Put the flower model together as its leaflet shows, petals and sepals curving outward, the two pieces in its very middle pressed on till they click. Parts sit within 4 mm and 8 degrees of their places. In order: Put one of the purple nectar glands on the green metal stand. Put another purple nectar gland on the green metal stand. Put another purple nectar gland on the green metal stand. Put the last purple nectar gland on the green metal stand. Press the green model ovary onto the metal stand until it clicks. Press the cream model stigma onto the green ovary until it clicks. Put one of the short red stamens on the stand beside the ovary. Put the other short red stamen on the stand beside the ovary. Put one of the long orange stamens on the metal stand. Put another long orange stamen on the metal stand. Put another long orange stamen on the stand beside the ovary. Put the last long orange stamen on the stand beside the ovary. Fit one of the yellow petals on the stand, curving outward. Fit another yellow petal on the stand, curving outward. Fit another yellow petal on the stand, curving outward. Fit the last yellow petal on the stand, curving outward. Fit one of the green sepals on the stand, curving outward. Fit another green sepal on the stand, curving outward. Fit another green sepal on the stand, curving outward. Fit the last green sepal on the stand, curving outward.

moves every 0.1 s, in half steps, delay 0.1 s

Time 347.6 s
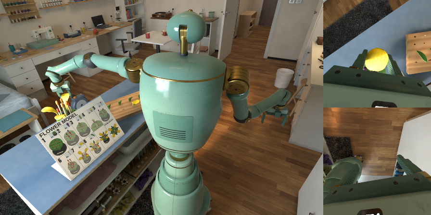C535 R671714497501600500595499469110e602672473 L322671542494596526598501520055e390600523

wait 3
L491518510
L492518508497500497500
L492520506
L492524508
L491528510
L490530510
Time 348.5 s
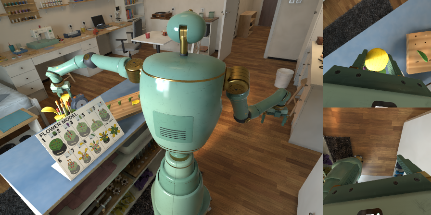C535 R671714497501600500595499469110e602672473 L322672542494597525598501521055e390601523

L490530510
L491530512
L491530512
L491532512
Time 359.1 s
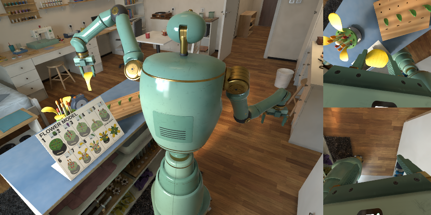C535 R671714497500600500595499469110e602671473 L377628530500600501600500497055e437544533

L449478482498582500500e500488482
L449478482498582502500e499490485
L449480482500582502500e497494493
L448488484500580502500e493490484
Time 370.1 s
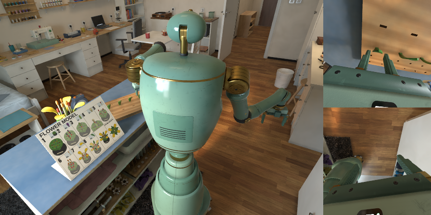C535 R671714497501600500595499469110e602672473 L443703597484595525416500446038e486600558

L503528507
L503518507500500500462
hold
hold
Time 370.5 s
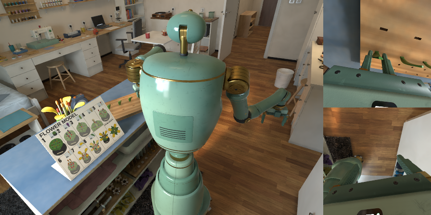C535 R671714497501600500595499469110e602672473 L443708597484595526416500446027e486604558

hold
L501504506
L501490506
L501468506498502500500
L499434506
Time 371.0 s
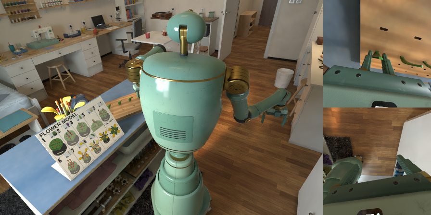C535 R671714497501600499595499469110e602672473 L443707597484595526416500446027e486603558

L491412502496508501500
L472410489490530508500
L451428474483554512500
L436454465480568516500
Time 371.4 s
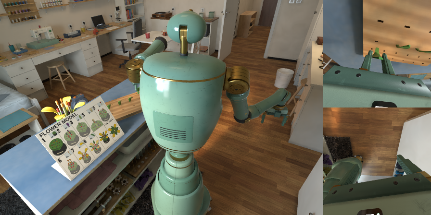C535 R671714497501600500595499469110e602672473 L442693596484595525413499451027e488591556

L432478464478574515500
L432488464478576515500
L430490463478578514500
L431492462478578514500
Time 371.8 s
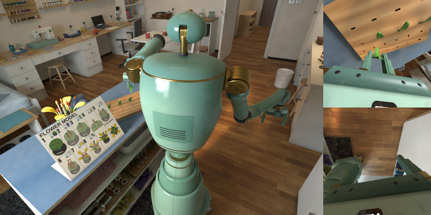C535 R671714497500600500595499469110e602672473 L427683587484597519402483506027e484589558

L431494462479576512500
L430492463477576511500
L430492463477578509500
L431492462478578507500
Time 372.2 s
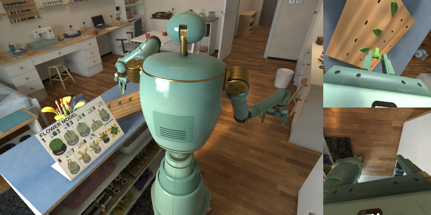C535 R671714497500600500595499469110e602672473 L415681579484598513418480554027e478592560

L429492461478578505500
L429490461478580505500
L429492461478580505500
L429492461479580503500e481496502
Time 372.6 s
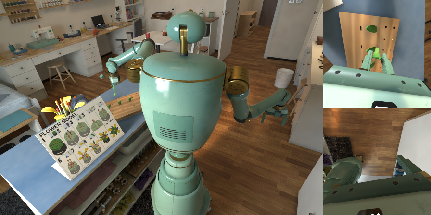C535 R671714497500600500595499469110e602672473 L399677569485599506467490594027e468596562

L429492461477580501500
L429490461478578499500
L428492463480578499500
L428492463480578499500
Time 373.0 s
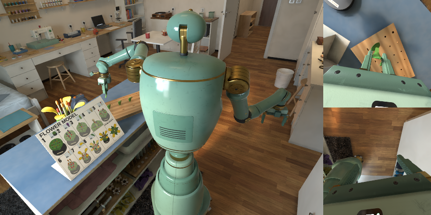C535 R671714497500600500595499469110e602671472 L386675561485599500518503598027e457600563

L429490461478578497500
L429490461479578495500
L427492461479578493500
L427492461479578493500
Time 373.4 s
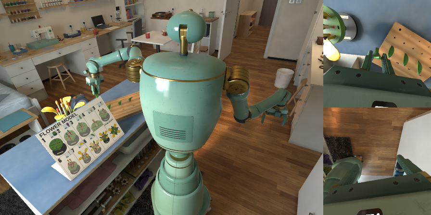C535 R671714497500600500595499469110e602671472 L371672551485599493572516567027e445605562

L427490461479578493500
L427490461479578491500
L427490461480578489500
L425492460478578487500
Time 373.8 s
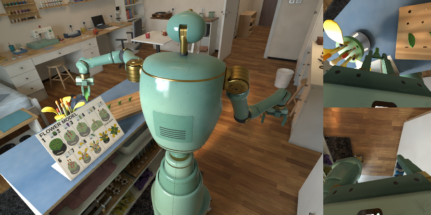C535 R671714497500600500595499469110e602671472 L356669541485598486597517516027e432609558

L427496463478576487500
L432512466481570485500
L439532470484562488500
L459548482492538492500
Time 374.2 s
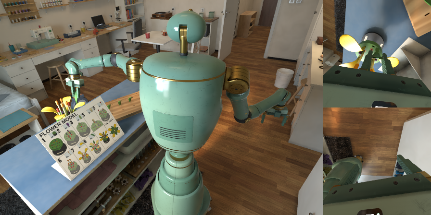C535 R671714497500600500595499469110e602671473 L342667533486597479592505461027e418613551

L481552496497514497500
L493540505
L495526505
L495514505500500500500
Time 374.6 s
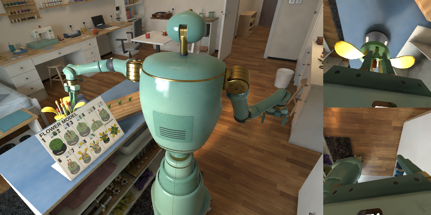C535 R671714497500600500595499469110e602671473 L338675530486597478584500446027e414619547

hold
L493506505
hold
hold
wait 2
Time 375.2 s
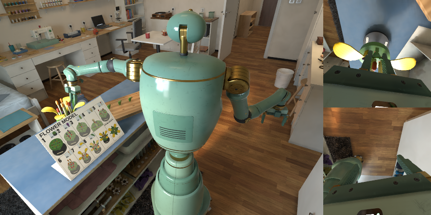C535 R671714497501600500595499469110e602671472 L338677530485597478584500445027e414619547

L491506502
hold
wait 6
L493508503498500500500
L491510502498500502500
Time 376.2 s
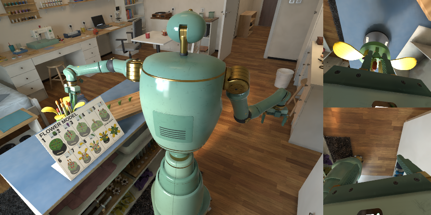C535 R671714497501600500595499469110e602671472 L338677529485597478584500445027e414619547

L491514502
L493518503
L495518505
L495518505
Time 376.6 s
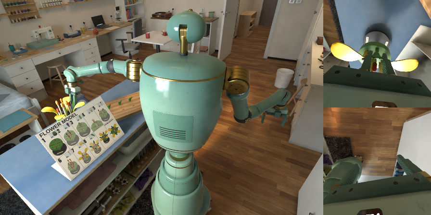C535 R671714497501600500595499469110e602671472 L338679529485596478584501446027e414621547

L493518505
L493520505
L493518505e519492517
L493518505
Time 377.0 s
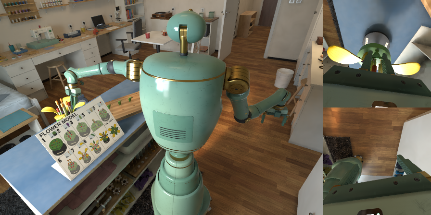C535 R671714497501600500595499469110e602671472 L338681529485596478584501445027e414622546

L493516505
hold
L493510505
hold
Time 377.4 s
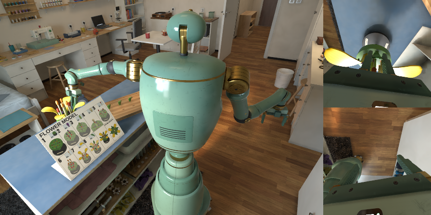C535 R671714497501600500595499469110e602671473 L338683529485596478584501445027e414622546

hold
L493506505498498498510
L493506505498498498507
hold
hold
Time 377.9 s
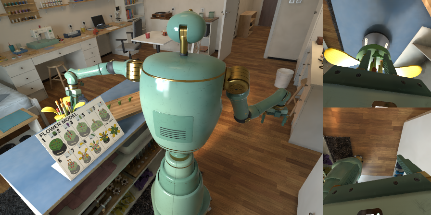C535 R671714497501600500595499469110e602671473 L337683529485596477584500446034e413622546

L493502505
L493488505
L495466505500500500500
L498434508502496502500
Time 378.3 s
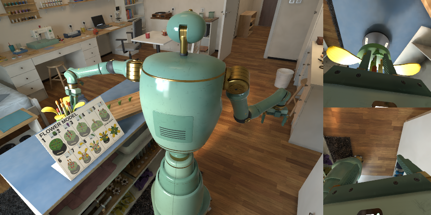C535 R671714497501600500595499469110e602671473 L337680529485596477584500446034e413621546

L507418514505482505500
L527436525510456509500
L541472534516436512500
L548502540520426513500
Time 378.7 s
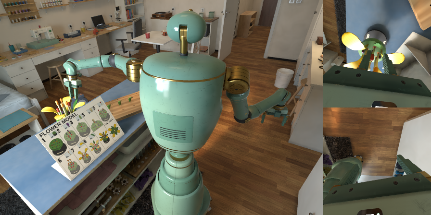C535 R671714497501600500595499469110e602671473 L342666532485597480593507464034e417613551

L550518540520424513504
L550524540520424511500
L550524540518424510500
L551524538519424508500
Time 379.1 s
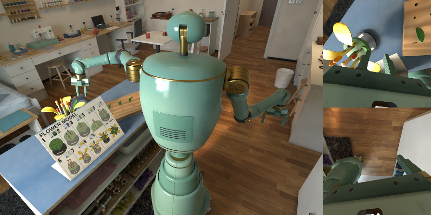C535 R671714497501600500595499469110e602671473 L353668539485598486596518519038e428610557

L552526541521422507500
L550526540521422507500
L550526540519424504500
L551524538519424504500
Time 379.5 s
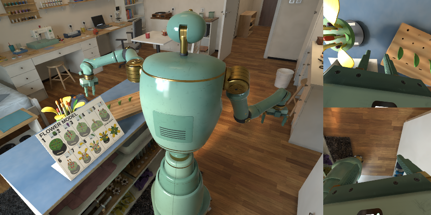C535 R671714497501600500595499469110e602671473 L365672547484598492570517570038e439607561

L552524541520424503500
L550524540520424503500
L550524540520424501500
L550526540521422499500
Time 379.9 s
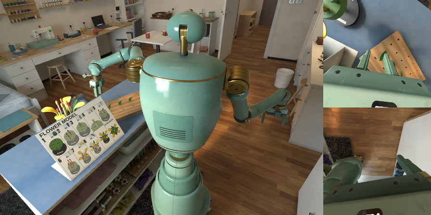C535 R671714497501600500595499469110e602671473 L376676554484599499522505597038e448603563

L550524540519424498500
L550524540519424496500
L552524541519424496500
L552524541520424494500e559452495
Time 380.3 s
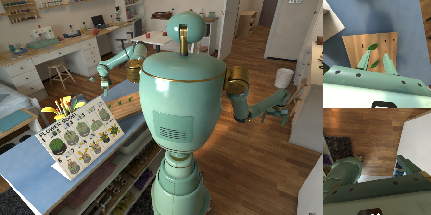C535 R671714497501600500595499469110e602671473 L387681561485599505468490594038e457599563

L554524541520424492500
L552526541520422492500
L552526541521424490500
L554524543521424490500
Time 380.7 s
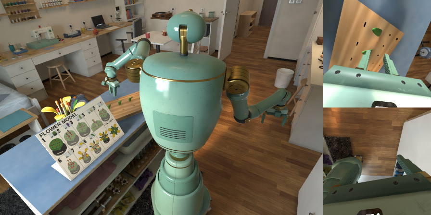C535 R671714497501600500595499469110e602671473 L399685569485598511423481560038e463595563

L552522541521426488500
L552524541519426488500
L552524541520424486500
L554524543520424484500
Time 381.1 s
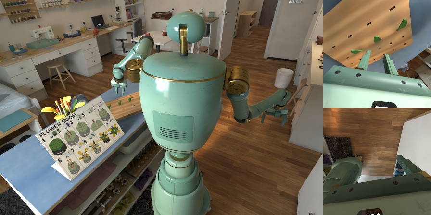C535 R671714497501600500595499469110e602671473 L410689576484597517402483509038e467591562

L554526543520426484500e557480486
L550530540518432484500e575506486
L545536535516442485500e581526486
L529544525510462490500e567530487
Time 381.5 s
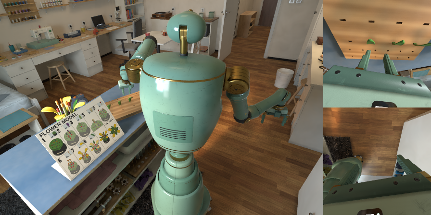C535 R671714497501600500595499469110e602672473 L421694583485596523410496457038e473591561

L511544513505484495500e554530488
L503534507e546520488
L501522506500500498500e542506489
Le535492490
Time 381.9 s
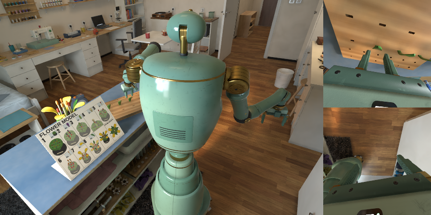C535 R671714497501600500595499469110e602671473 L423701585485596525415500447038e478601561

hold
hold
hold
hold
hold
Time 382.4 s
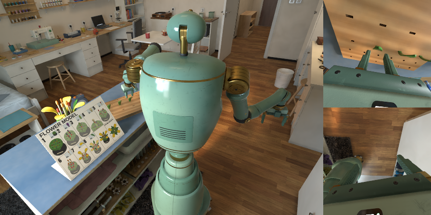C535 R671714497501600500595499469110e602672473 L423701585485596525415500447038e479602561

L501506506
L503506507
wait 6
L501518506500500500500
L501532506502500502500
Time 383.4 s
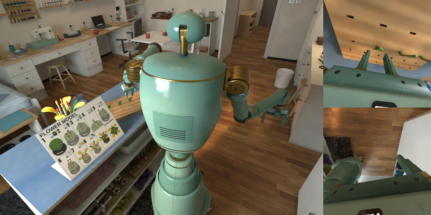C535 R671714497501600500595499469110e602672473 L424701585485596525415500447038e479602561

L499540506
L501538506e536518488
L499526506e540514487
L501516506500500498462e540506487
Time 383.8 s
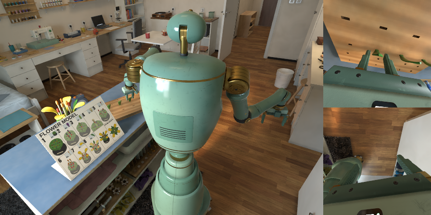C535 R671714497500600500595499469110e602672473 L424707585484595525415500447038e479608560

Le538496488
L501508506
L501508506498500500500
L501504506
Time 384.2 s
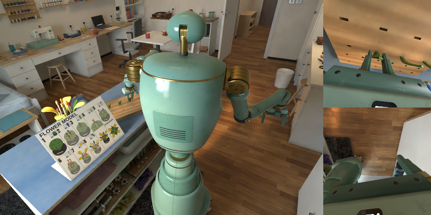C535 R671714497501600500595499469110e602672473 L424708585484595526415500447027e481611560

L501490506
L499468506
L497436503
L491412496500498500500
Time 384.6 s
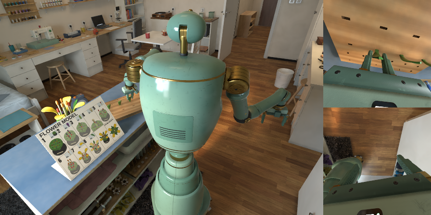C535 R671714497501600500595499469110e602672473 L424705585484595525415500447027e481607560

L469404476498494500500
L445412454498492498500
L427430434498490498500
L415446423497488497500
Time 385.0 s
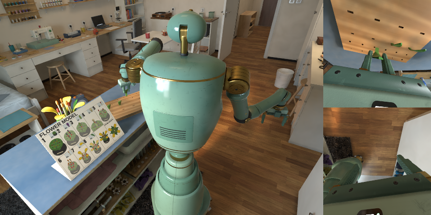C535 R671715497500600500595499469110e602672473 L418685580483595525417500444027e480592560

L409454415497486497500e461456501
L409458415498486498500e451460499
L409456415498486500500
L409458415498486500500
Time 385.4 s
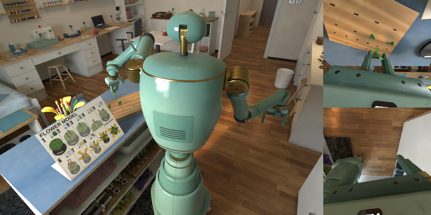C535 R671714497500600500595499469110e602671473 L401674562483596523422501437027e467585561

L407458415498486500500
L407458415496486499500
L407456415496486499500
L409458415498486500500e426470475
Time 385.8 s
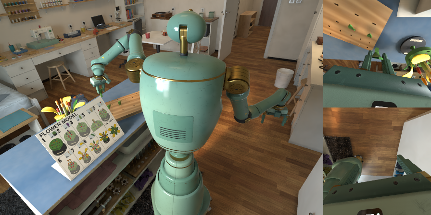C535 R671714497500600500595499469110e602671473 L382664543481596520429501429027e448580559

L408458411498486500500e421472468
L405458413498486500500e419474461
L405466413498486500500e418478454
L407478413498486500500e417488450
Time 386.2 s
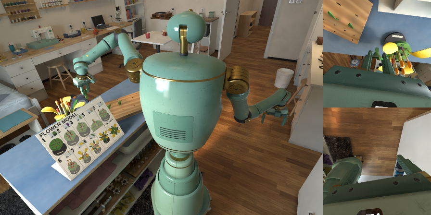C535 R671715497500600500595499469110e602671473 L366656527480597517435501424027e428577553

L411512416498486500500
L419548426498488500500
L445590453
L475612482500496502500
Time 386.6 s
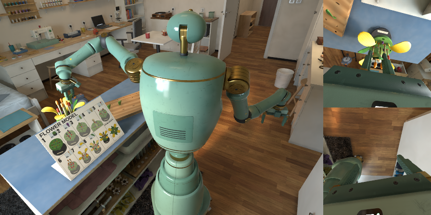C535 R671714497500600500595499469110e602671473 L346656507480597515444501417027e409581542

L494600499
L497574503
L497544503
L497526503
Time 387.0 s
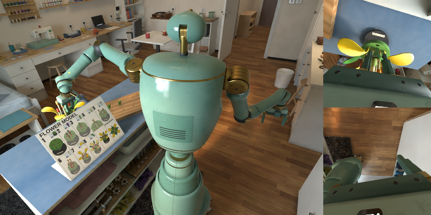C535 R671714497500600500595499469110e602671473 L343674504479597514446501416027e402589538

hold
hold
hold
hold
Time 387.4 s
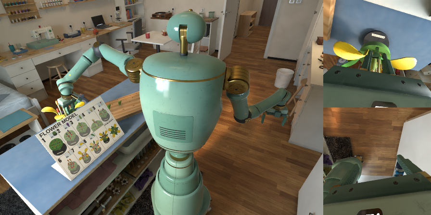C535 R671714497501600500595499469110e602671473 L343677504479597514446500416027e401590537

hold
L496506501
L494506501
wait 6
L497506503500500500500
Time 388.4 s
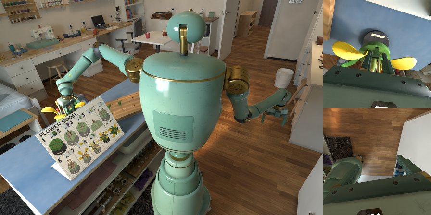C535 R671714497501600500595499469110e602671473 L343677504479597514445500416027e401590537

L497506503500500502500
L497510505500500502500
L495514505
L495516503
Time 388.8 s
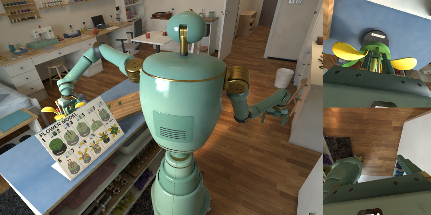C535 R671714497501600500595499469110e602671473 L343678504477596514445500416027e401590537

L496516501500500500500
L498518502
L497518503
L495518503
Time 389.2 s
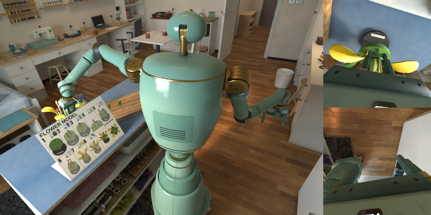C535 R671714497501600500595499469110e602671473 L343680504477596515446500416027e401591537

L495518503
L497518503
L497514503
hold
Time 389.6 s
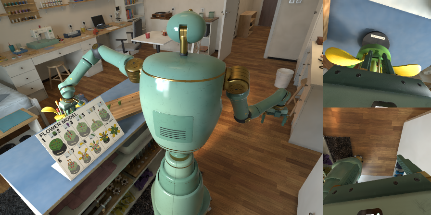C535 R671714497501600500595499469110e602671473 L343682504477596515446500416027e400592536

hold
hold
L497506503500500498510
L497506503500500498507
hold
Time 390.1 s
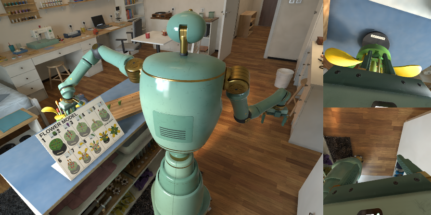C535 R671714497501600500595499469110e602671473 L343683504477596515446500416037e400592536

L496506501
L496500501
L495486503
L497464503
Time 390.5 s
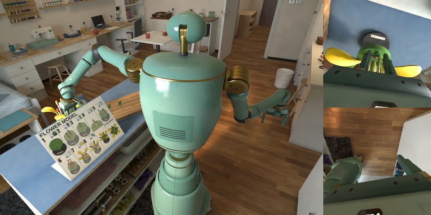C535 R671714497501600500595499469110e602671473 L343682504477596515446500416034e400592536

L497438503
L497418503
L497412505
L497422503
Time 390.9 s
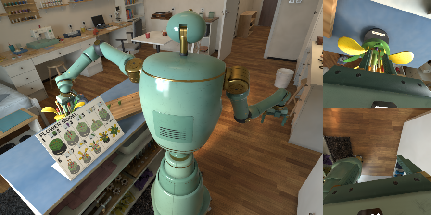C535 R671714497501600500595499469110e602671473 L343670504477596515446500416034e403586539

L497442503
L495468503
L495490503
hold
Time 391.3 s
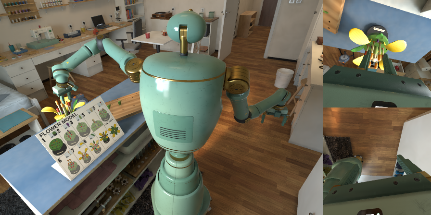C535 R671714497501600500595499469110e602671473 L343656504477596515446500416034e407581540

hold
B498501501
B491506504
B482513509
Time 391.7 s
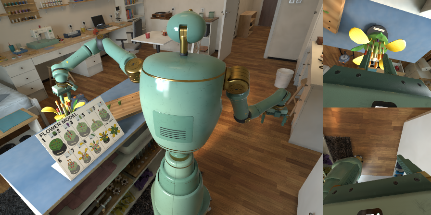C535 R670715497500600499595499469110e601671472 L343656504477596515446500416034e406581540

B474519514
B469522516
B469522516
B473519514
